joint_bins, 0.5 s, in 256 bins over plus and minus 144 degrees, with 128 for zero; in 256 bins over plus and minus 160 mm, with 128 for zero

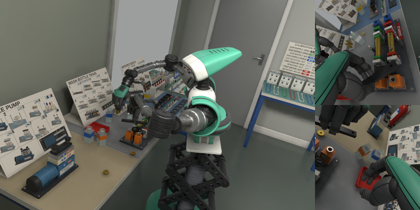R joints 117 46 -110 103 115 -46 -25, 502 -63 161, 1 -1 -100, 31 95 -1, 14, tips 15 33 124, 24 61 125, 7 61 125, -10 40 66, -21 40 59. L joints 119 58 -108 127 109 -49 -19, 382 64 168, 0 1 -100, -16 99 1, 13, tips 15 -34 123, 24 -62 125, 6 -62 125, -10 -42 56, -22 -42 51. Torso joints 225. Base. Camera 192 1348 882, 6 -91 -42, -98 -14 17

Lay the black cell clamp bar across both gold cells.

128 128 128 128 128 128 128 37 128 128 128 128 128 128 128 128 128 128 128 128 128 128 128 121 105 131 118 130 131 122 0 128 128 128 128 128 128 128 128 128 128 128 128 128 128 128 129 128 128 128
